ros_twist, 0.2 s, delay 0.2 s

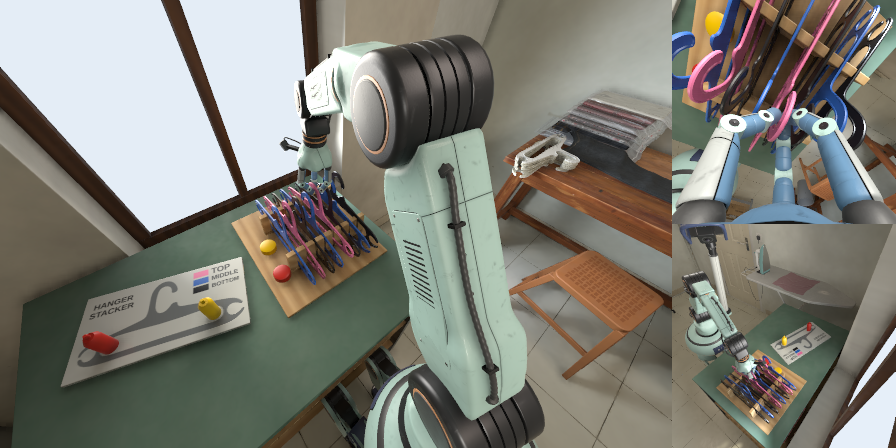R 512 -119 198, 3 5 -100, -2 -100 -5, 1, tips 0 -12 146, 6 3 147, -7 3 147. Base. Camera 40 163 668, 52 -40 -75, -61 -80 0

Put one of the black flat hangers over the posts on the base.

twist: {linear: {x: 0.000, y: 0.000, z: 0.000}, angular: {x: 0.00, y: 0.00, z: 0.00}}
gripper: {position: 0.020}
thumb: {thumb_x: 0.000, thumb_y: -0.006, thumb_z: -0.001}
index: {index_x: 0.012, index_y: 0.009, index_z: 0.001}
middle: {middle_x: -0.010, middle_y: 0.007, middle_z: 0.001}
cmd_vel: {linear: {x: 0.000, y: 0.000}, angular: {z: 0.00}}
